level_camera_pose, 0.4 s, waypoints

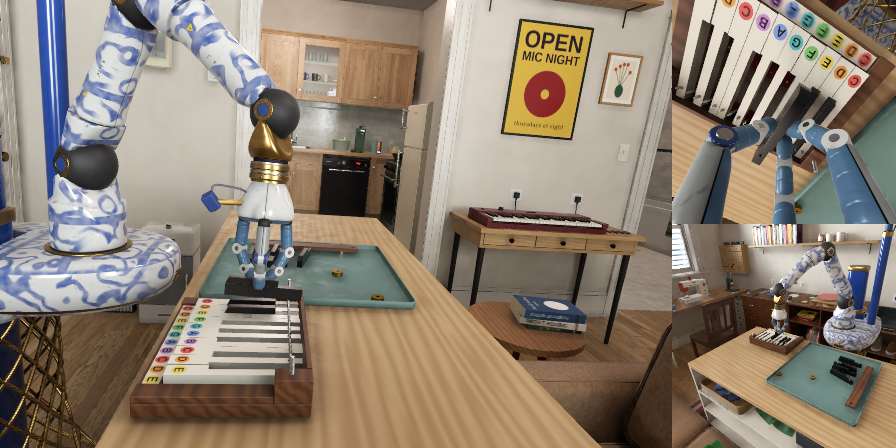R -99 239 653, -2 99 -10, -11 10 99, 10, tips 0 -17 147, 8 6 146, -10 7 146. Base. Camera 1209, 2 22 98, 100 -8 0
R475560413498599490489510599010t500500500i500500500m500500500 B500500500

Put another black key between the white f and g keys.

R475564409498599489486511598000t500508497i497493497m502496499
